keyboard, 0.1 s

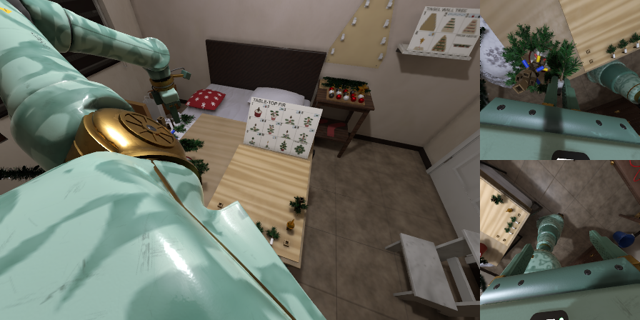R 398 169 -96, 0 100 0, 56 0 -83, 110. L -236 387 547, 3 100 0, 52 -2 -85, 10. Base. Head 56 49. Camera 819, 0 75 66, 100 0 0

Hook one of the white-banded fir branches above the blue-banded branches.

L> a12 r4 w16 i1 e1 x10
